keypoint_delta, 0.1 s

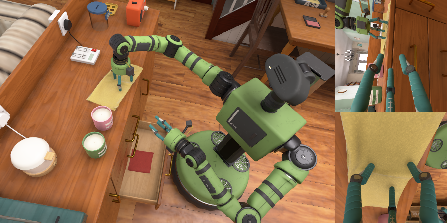R -118 787 664, 0 100 0, 91 0 42, 79. L 55 781 442, -67 18 72, 57 75 34, 41. Camera 1383, 11 83 54, 99 -13 0

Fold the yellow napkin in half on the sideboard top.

R497488499509500505491500496 L500500500499501500499501500
